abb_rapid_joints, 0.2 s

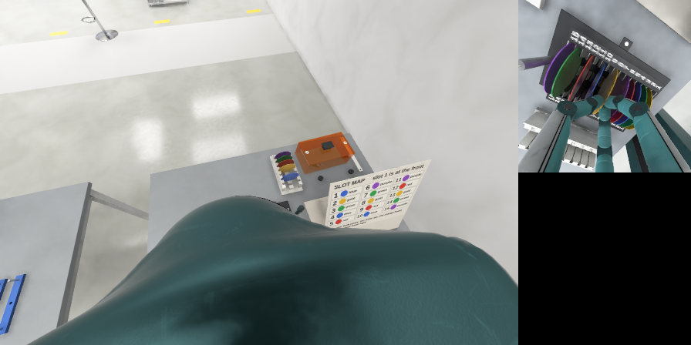R joints 78 -25 120 39 -85 104, 184 -151 912, 1 0 -100, -100 4 -1, 1, tips 0 -11 153, 7 4 153, -7 4 153. Torso joints 845. Base. Camera 91 -17 1720, 44 -13 -89, -28 -96 0
MoveAbsJ [78.2,-25.0,119.8,39.4,-84.5,104.0], vmax, fine, tool0;
g_MoveTo 1.1;
Set_thumb [0.0,-11.0,153.1];
Set_index [6.9,4.0,152.5];
Set_middle [-6.6,3.8,152.8];
Set_torso [844.8];
Set_base [0.0,0.0,0.0];

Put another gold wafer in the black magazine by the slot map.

MoveAbsJ [78.2,-25.0,119.9,39.4,-84.5,104.0], vmax, fine, tool0;
g_MoveTo 5.1;
Set_thumb [0.0,-13.4,152.7];
Set_index [8.9,5.0,152.5];
Set_middle [-7.8,4.7,152.6];
Set_base [0.1,0.0,0.0];
